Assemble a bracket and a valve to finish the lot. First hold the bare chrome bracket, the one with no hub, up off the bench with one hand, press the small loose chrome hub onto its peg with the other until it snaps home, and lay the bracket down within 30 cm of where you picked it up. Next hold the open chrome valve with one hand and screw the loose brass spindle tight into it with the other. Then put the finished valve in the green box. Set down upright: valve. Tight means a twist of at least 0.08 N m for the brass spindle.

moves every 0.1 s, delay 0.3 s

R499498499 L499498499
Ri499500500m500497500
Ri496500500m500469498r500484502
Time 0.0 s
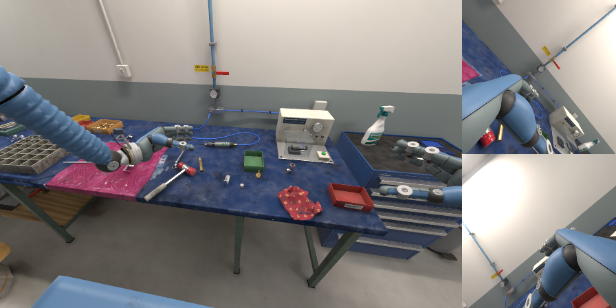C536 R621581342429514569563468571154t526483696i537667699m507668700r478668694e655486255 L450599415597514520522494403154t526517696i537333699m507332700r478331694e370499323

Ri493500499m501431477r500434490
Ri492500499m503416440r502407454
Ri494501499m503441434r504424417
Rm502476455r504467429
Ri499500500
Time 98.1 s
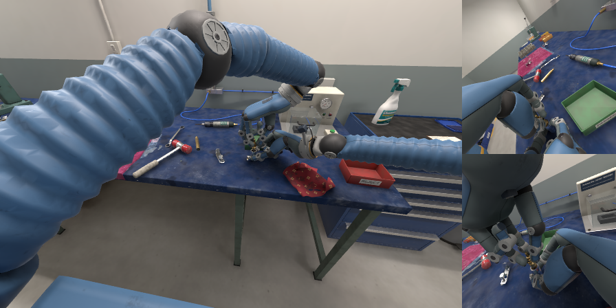C537 R526615403421562505507500600007t527551697i530597700m511572601r482568590e652548291 L524597404494600497599505486003t526443697i541417699m511412699r482431589e484508326

L498499498
L498500498
L499502498
L498503498
L498504498500501500500
L498504498
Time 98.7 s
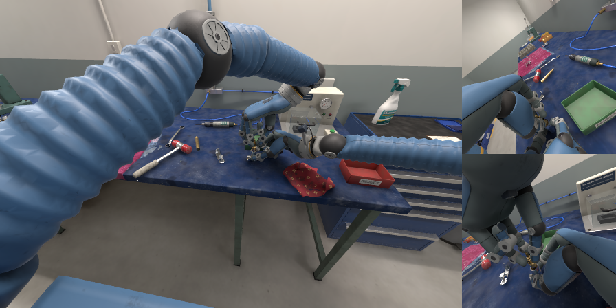C537 R526615403421562505507500600007t527551697i530597700m511572601r482568590e652548291 L524597404494600497599505486003t526443697i541417699m511412699r482431589e484507326

L498504498
L498503499500500500500
hold
hold
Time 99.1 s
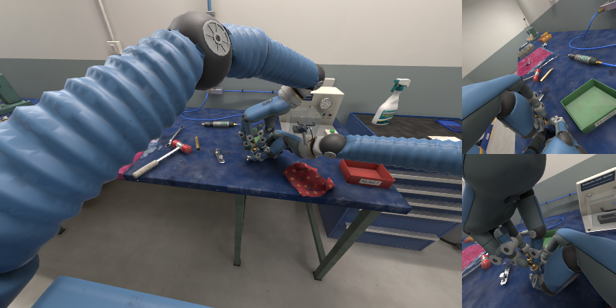C537 R526615403421562505507500600007t527551697i530597700m511572601r482568590e652548291 L524599404494600497599506485003t526443697i541417699m511412699r482431589e484508326

L498499498
L498499498
hold
Rt504518495
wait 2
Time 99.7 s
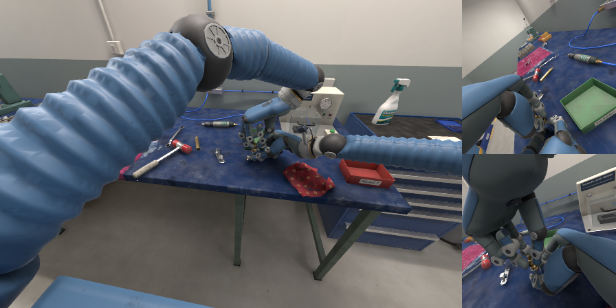C537 R526615403421562505507500600007t527551697i530597700m511572601r482568590e652548291 L524600404494600497599506485003t526443697i541417699m511412699r482431589e484508327

L498499498
L498500498
L498502498
L498503499
L498505499
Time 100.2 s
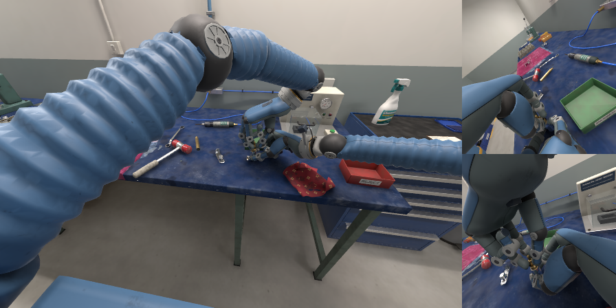C537 R526615403421562505507500600008t528551697i530597700m511572601r482568590e652548291 L524600404494600497599506485003t526443697i541417699m511412699r482431589e484509327

L498505499
L498505498
L498504498
hold
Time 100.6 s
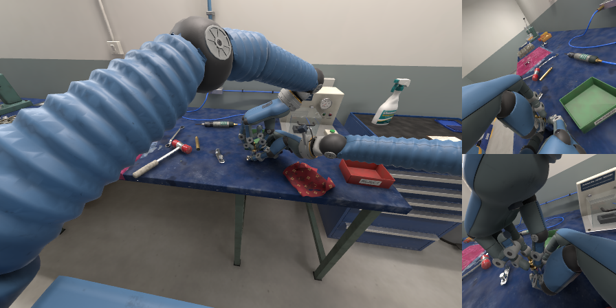C537 R526615403421562505507500600008t528551697i530597700m511572601r482568590e652548291 L524602404494600497599506485003t526443697i541417699m511412699r482431589e484509327

Lt502489497i499507498m500508496
hold
Lt502488497
Lt502486496i498507497m499509496
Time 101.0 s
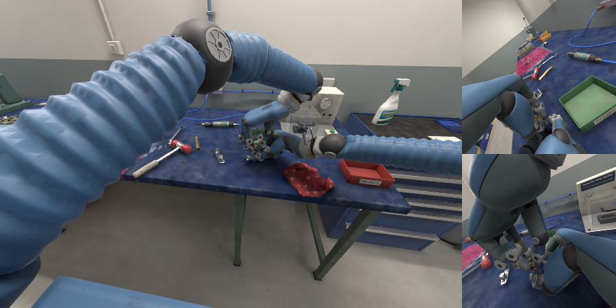C537 R526615403421562505507500600008t528551697i530597700m511572601r482568590e652548291 L524603404494600497599506485003t526443697i542417699m511412699r482431589e484510327

Lt502484495m499510495
Lt502483495i497508497
hold
Lt503483495
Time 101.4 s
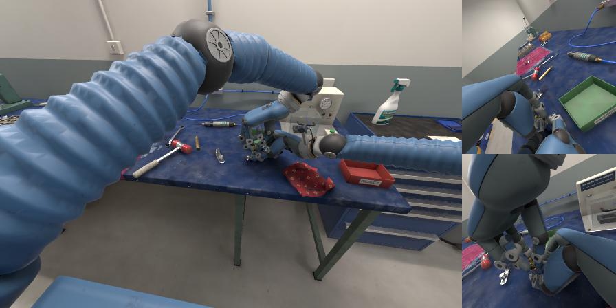C537 R526615403421562505507500600008t528551697i530597700m511572601r482568590e652548291 L524603404494600497599506485002t526443698i542418699m511412699r482431589e484510327

L498500498500502499500
L498500498500504499500e498506504
L498500498501508498500
L498500498501512498500
L498500498501516497500
L498500498501518496500
L498500498501519496500
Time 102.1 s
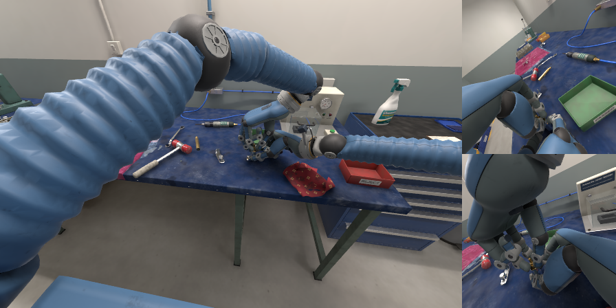C537 R526615403421562505507500600008t528551697i530597700m511572601r482568590e652548291 L524603404494600498598505481002t526443698i542418699m511412699r482431589e482506327

L499500498501517496500
L499500498501514497500m499509496e484490503
L499500498500510497500
hold
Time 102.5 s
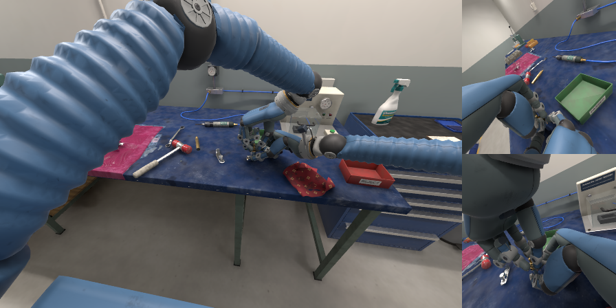C537 R526615403421562505507500600008t528551697i530597700m511572601r482568590e652548292 L524603404497600500593503462002t526443698i542418699m511413699r482431589e475496326

Lt502482494
hold
hold
L500500498500508499500
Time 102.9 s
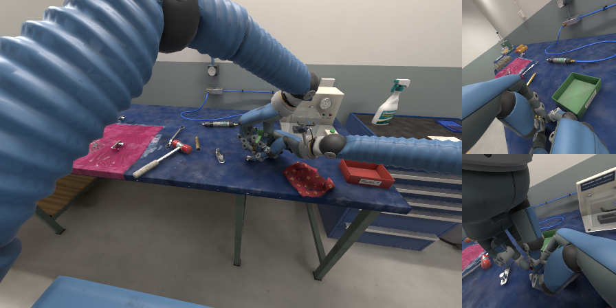C537 R526615403421562505507500600008t528551698i530597700m511572601r482568590e652548292 L524603404499600500588501452002t527443698i542418699m510413699r482431589e471493326

L500500498500518499500
L500500498500533499500
L500500498500545499500e459474500
L500500498500553499500
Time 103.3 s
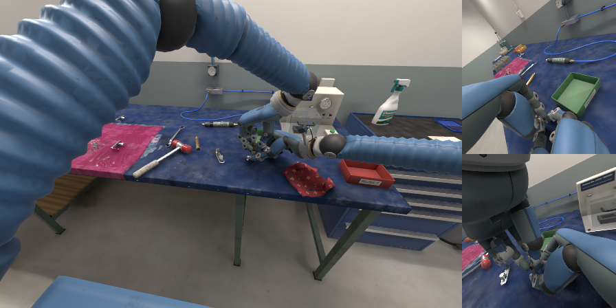C537 R526615403421562505507500600008t528551698i530597700m511572601r482568590e652548291 L524603404499600500586500449002t527443698i542418699m510413699r482431589e470491326

L500500497500556499500e439479506
L500500497500557499500
L500500497500557499500e429495513
L499500496499558498500
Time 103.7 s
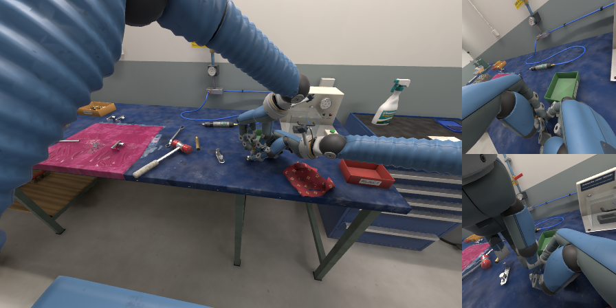C537 R526615404421562505507500600008t528551697i530597700m511572601r482568590e652548292 L524603404499600500561501421002t527443698i542418699m510413699r482431589e460484325

L499500496499557498500
L499500497499551498500e431522521
L499500497500545497500
L499500497499540497500
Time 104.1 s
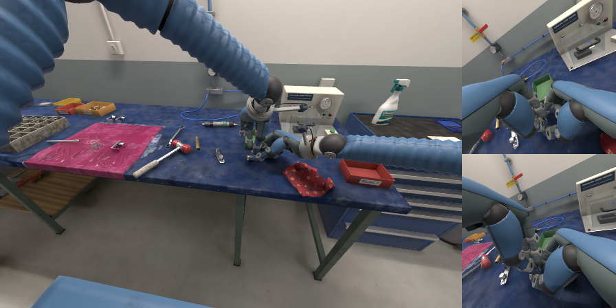C537 R527615404421562505507500600008t528551698i530597700m511572601r482568590e652547292 L525603404498600500495500400002t527443698i542418699m510413699r482431589e434479327

L499500497499537497500e449544524
L499500498499535498500e452554526
L499500498499534498500
L498500498499533498500
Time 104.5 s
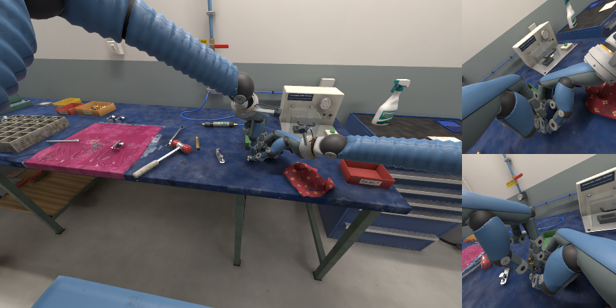C537 R527615403421562505507500600008t528551698i530597700m511572601r482568590e653548291 L525603403498600500448499415002t527443697i542418699m510413699r482431589e417486332

L498500498499533498500
L498500498499533498500e477568524
L498500498498534498500
L498500498498536498500
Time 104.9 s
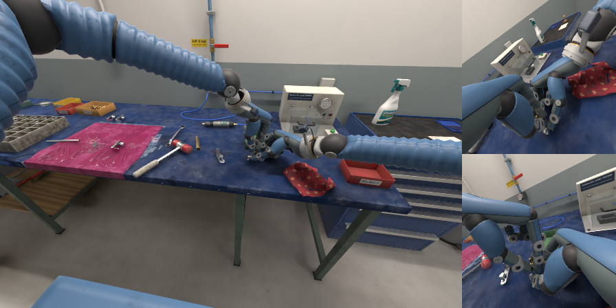C537 R527615403421562505507500600008t528551698i530597700m511572601r482568590e653547291 L525603403498600501420499440002t527443697i542418699m510413699r482431589e405501339

L498500498498538498500
L498500498498541499500
L498500498498544499500e536555518
L499500498498547500500
